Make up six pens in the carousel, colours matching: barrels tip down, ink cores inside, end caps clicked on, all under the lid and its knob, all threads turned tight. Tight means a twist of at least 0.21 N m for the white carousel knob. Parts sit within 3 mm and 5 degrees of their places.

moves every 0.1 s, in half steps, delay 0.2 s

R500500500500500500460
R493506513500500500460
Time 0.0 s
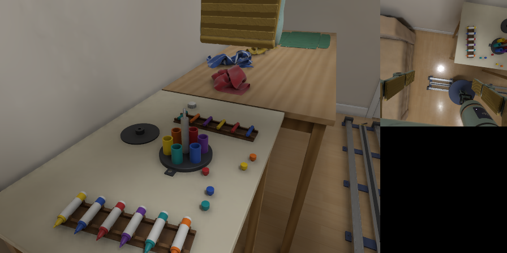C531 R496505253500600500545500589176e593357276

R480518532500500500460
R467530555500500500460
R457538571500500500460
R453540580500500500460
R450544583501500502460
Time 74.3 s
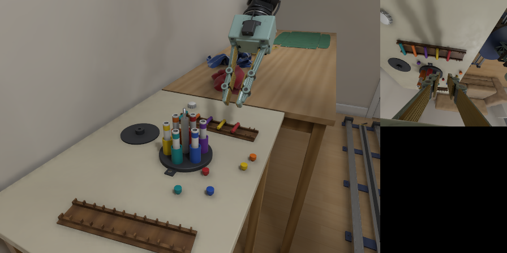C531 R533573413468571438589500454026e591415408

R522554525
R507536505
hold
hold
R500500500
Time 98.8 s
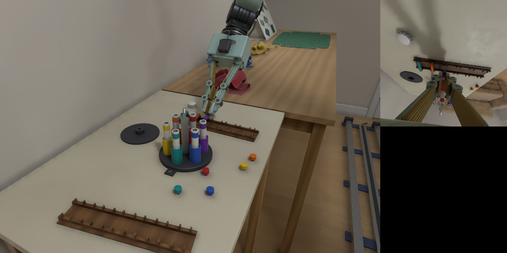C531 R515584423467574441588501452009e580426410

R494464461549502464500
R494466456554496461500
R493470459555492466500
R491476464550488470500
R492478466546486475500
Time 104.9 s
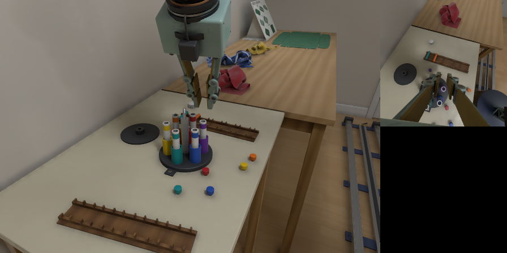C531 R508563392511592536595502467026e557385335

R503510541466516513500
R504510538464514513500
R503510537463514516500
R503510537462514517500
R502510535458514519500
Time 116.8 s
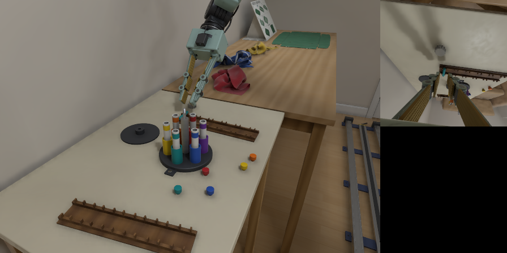C531 R498585440467571437588500453026e573448418

R489524479503500501500
R492518484
R495510489
R498506496500500500500
hold
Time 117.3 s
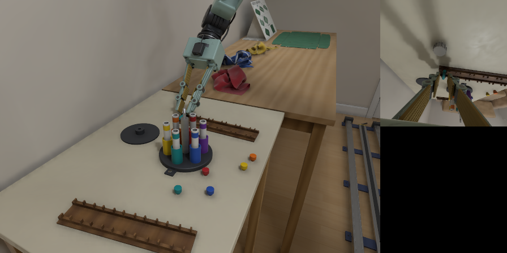C531 R495591435467571438588500453026e570449417

R500500500
R498500501500500500474
hold
R500500500
hold
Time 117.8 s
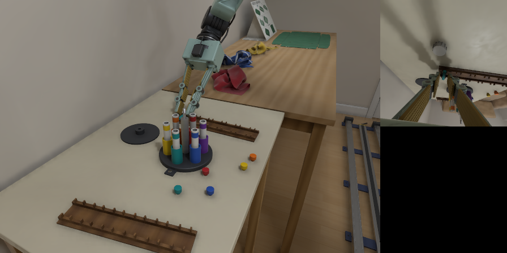C531 R495592435467571438588500453025e570449417

hold
hold
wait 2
R500476500
R501448497501500497500
R499426489510506488500
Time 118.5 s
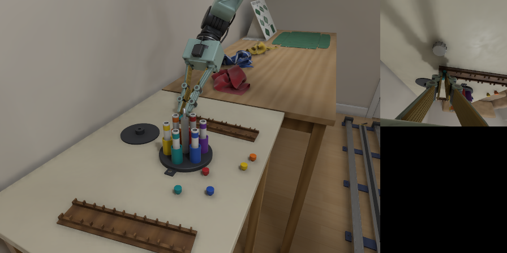C531 R495591435467571438588500453009e570448417

R496424479518510478500
R495426464524514468500
R494432456529516461500
R491442446532518457500
R490450440533518454500
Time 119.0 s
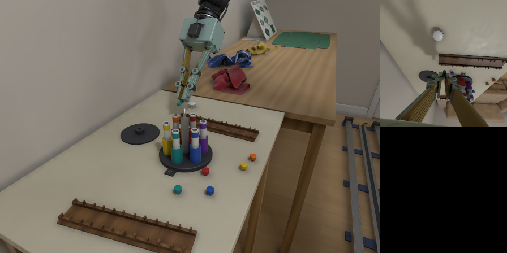C531 R494574430472582450583494444009e569421400

R490460436533518454500
R490468436533518454500
R490474436531520455500
R488480432531520455500
R487484430533520454500
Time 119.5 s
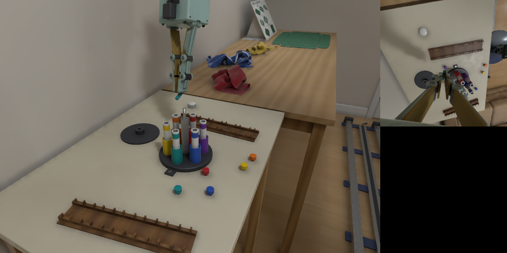C531 R492563414499597477566484427009e559403371

R487488426536520451500
R486488420537522448500
R487490412538524447500
R485494403541524444500
R484502401539524444500
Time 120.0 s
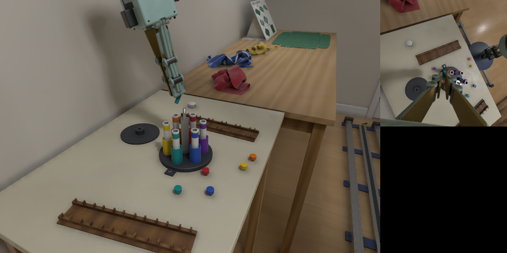C531 R490558395535594502543486411009e540407348

R484512405534522452500
R489524425524516463500
R495536449512508479500
R498536474
R502522490
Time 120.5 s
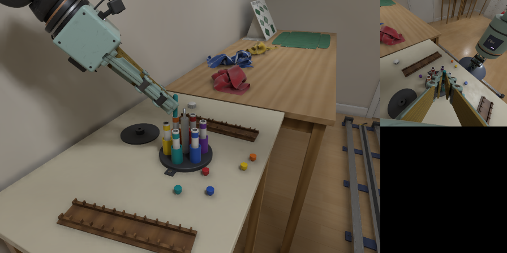C531 R486560373567572517524500403009e518429331

hold
hold
hold
R497502499
R497506499501500502500
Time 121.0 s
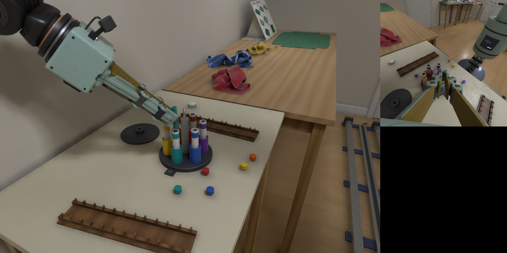C531 R486564371569571517523500403009e517431331

R499510498
R500512500
R500512500
R500510500
R500510500
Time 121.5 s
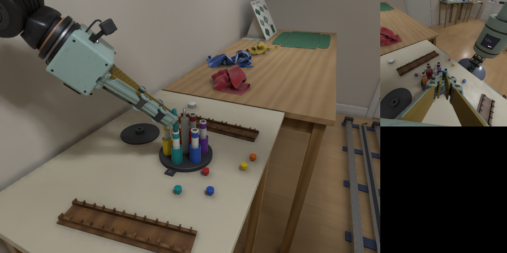C531 R486566371568571517523501403009e516432331

R500510500
R500512500
R500512500
R500512500
R500510500
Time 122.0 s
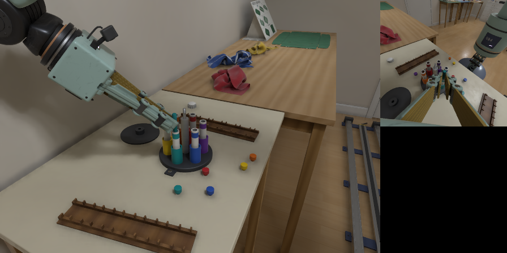C531 R486569371568571517523500403009e515433331

R500508500
hold
hold
hold
R500498500500500500513
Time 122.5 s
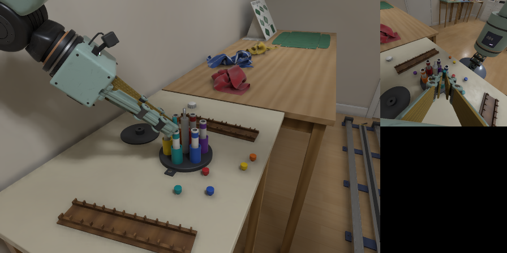C531 R486571371568571517523501403009e515434331

hold
hold
hold
hold
hold
hold
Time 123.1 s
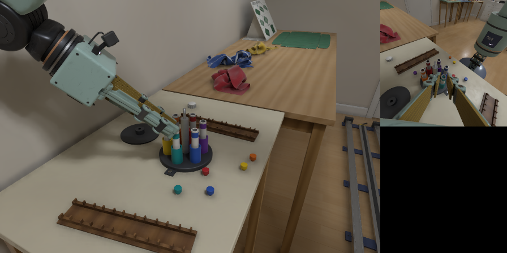C531 R486570371568571517523501403022e515434331

hold
R494484496
R491470491
R495474482496496506500
R507490474492488511511
R515504463486478521500
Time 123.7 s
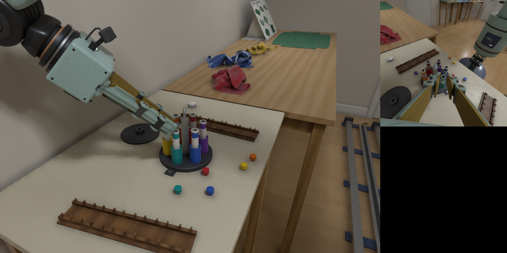C531 R485567369568571517524501403022e516431329

R517512453479470530500
R519516448473464540500
R516522447470460547500
R517528449468458547500
R516532452468458547500
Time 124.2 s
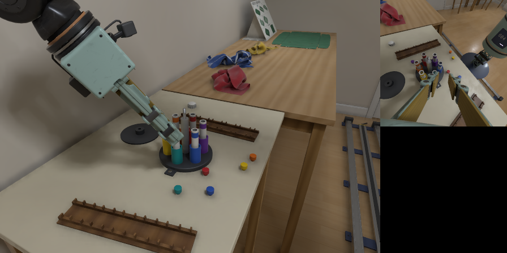C531 R489570359545587519548494412033e530407322

R512536461468462543500
R510538470471468539500
R504542482477476530500
R504540491483484520500
R501528497490492512500
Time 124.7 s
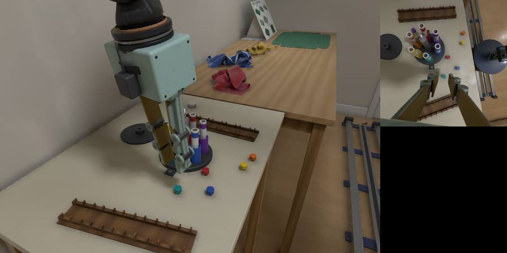C531 R492579348507600506577498436033e543394326

R501514502
hold
hold
R500510500497500499500
R500520500
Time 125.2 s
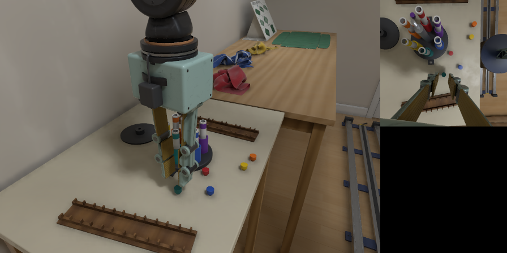C531 R492584347500600501580501440033e544395329

R500530500
R499530498
R500528500
R500524500
R500516500
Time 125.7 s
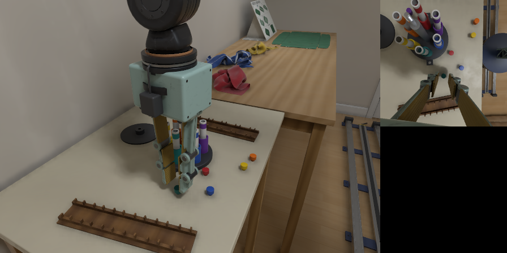C531 R492590347500600500580500440033e539399331

R500508500
hold
hold
R500500500500500500474
hold
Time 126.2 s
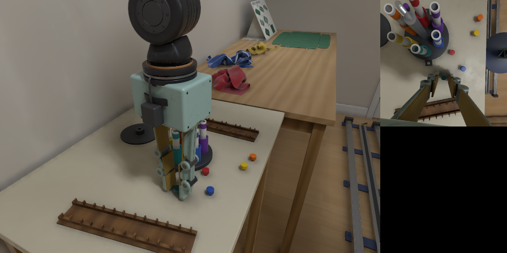C531 R492593347500600500580500440033e538401331

hold
hold
hold
hold
hold
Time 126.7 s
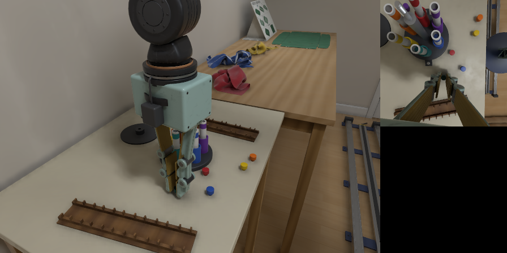C531 R492593347500600500580500440016e538401331

hold
R499474503500496500500
R499448507500488500500
R499428521500472500500
R496428538500458500500
R497426557499444498500
R497428571499436498500
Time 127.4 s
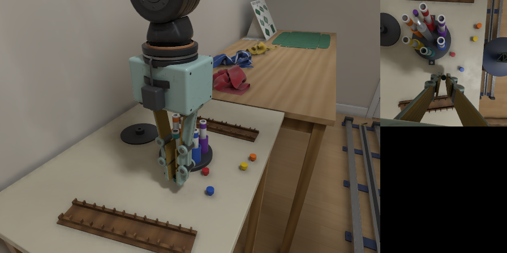C531 R492582350499600500588501452016e546393331

R495438574499440498500
R496450572500448500500
R497470560502466499500
R496490545503482501500
R497502526504492498500
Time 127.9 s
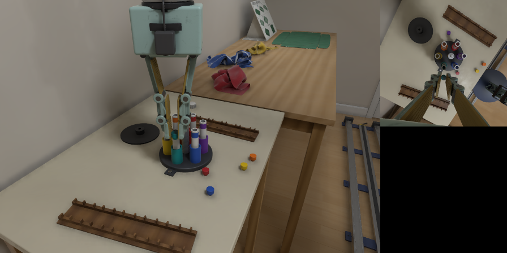C531 R491566367499600498600501501016e556387339

hold
hold
hold
hold
R502506499
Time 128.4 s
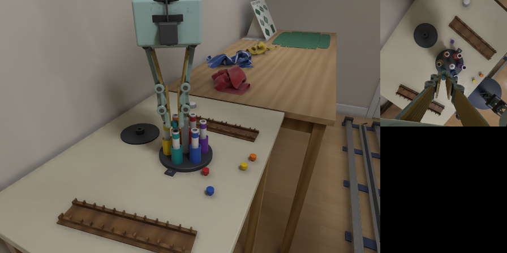C531 R491566372500600500600500506016e555388340

R502510499
R500512500
R500510500
R500510500
R500512500501500502500
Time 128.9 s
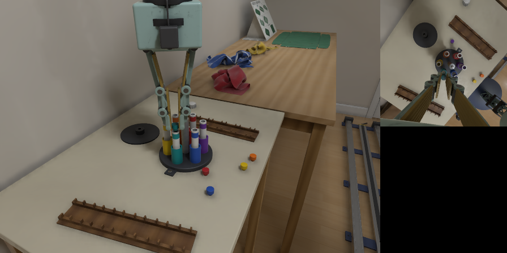C531 R491567372500600500600500506016e554389340

R500512500
R500510500
R500514500
R500516500
R500518500
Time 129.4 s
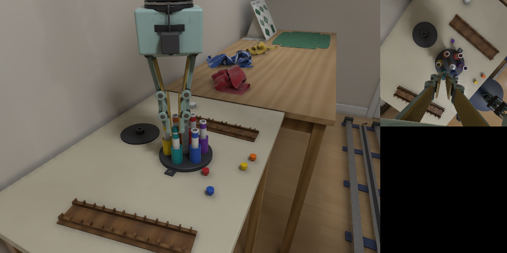C531 R491569372499600500600501506016e554390341

R500500500
hold
hold
R500502500
hold
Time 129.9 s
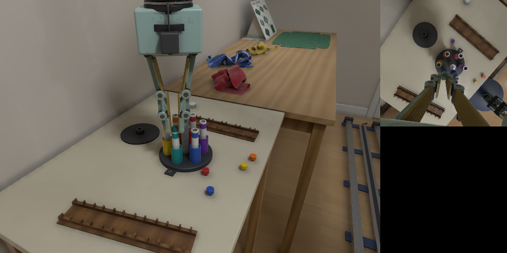C531 R491569372500600500600500506016e554390341

hold
R500500500500500500511
hold
hold
hold
hold
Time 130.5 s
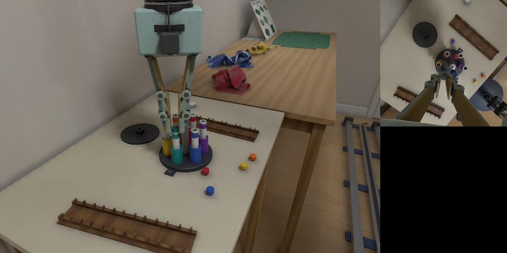C531 R491569372500600500600500506025e554390341

hold
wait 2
R502482499
R505466497
R521460487500494500500
R538472478500486500506
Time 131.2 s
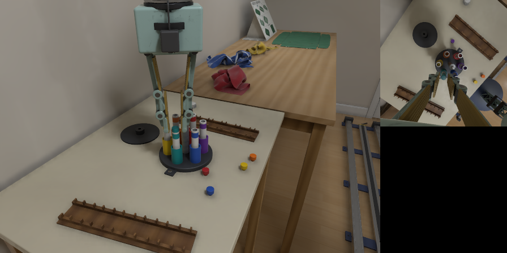C531 R491566372499600500600501506027e556387340

R554486469499476498500
R559498466499472498500
R552524470499468498500
R542548477499466498500
R529576486499464498500
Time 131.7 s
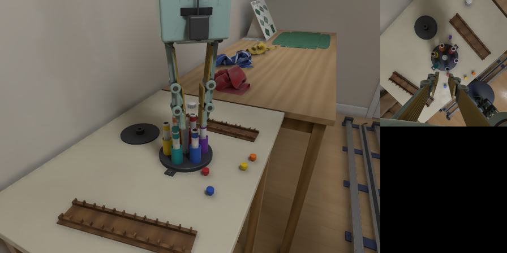C531 R504564364499600500596501527033e563381336

R518588491499464498500
R511580495499472498500
R504560498500484500500
R502534499500494500500
R502512499500498500500
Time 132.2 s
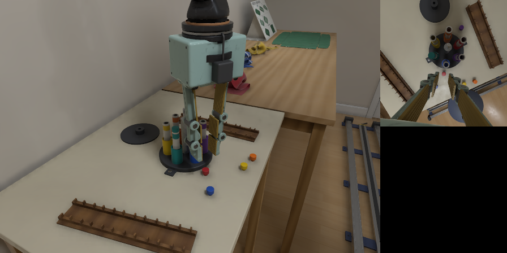C531 R508583362500600500586500551033e552391341

hold
R500498500
hold
R500508500
R500518500
R500528500
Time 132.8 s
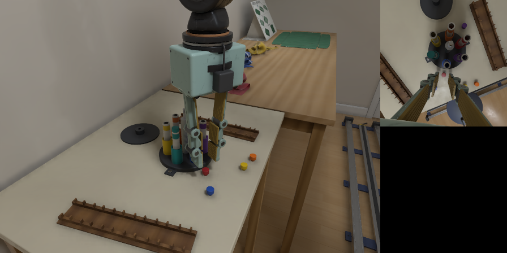C531 R508584362500600500586500552033e551392341

R502528499
R500526500
R500524500
R500516500
R500508500
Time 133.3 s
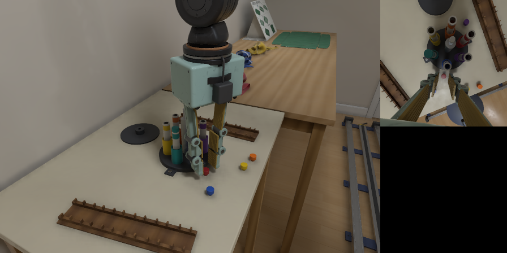C531 R508591362500600500586500552033e547397343

R500502500
R500502500500500500474
hold
hold
hold
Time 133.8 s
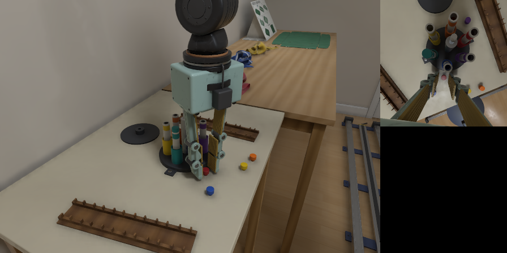C531 R508593362500600500586500552032e546398344

hold
hold
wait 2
R500468500
R501432502500504500500
R500400504500508500500
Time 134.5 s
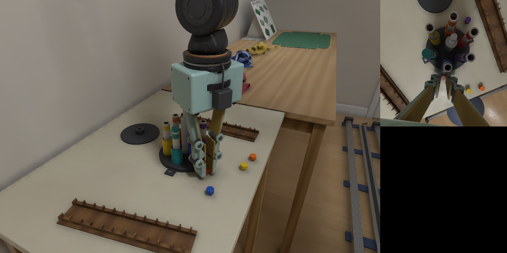C531 R508593362500600500586500552016e547397343

R497392508500512500500
R495388516499516498500
R493388526499518498500
R488404544498518496500
R487424558498518496500
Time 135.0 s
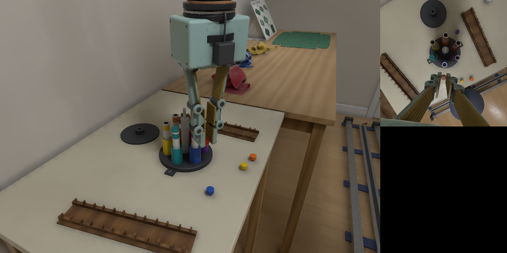C531 R508566364498600501590501543016e565379336

R481460574499518498500
R480494584500516500500
R477528592500514500500
R479548587503514501500
R484558562503510501500
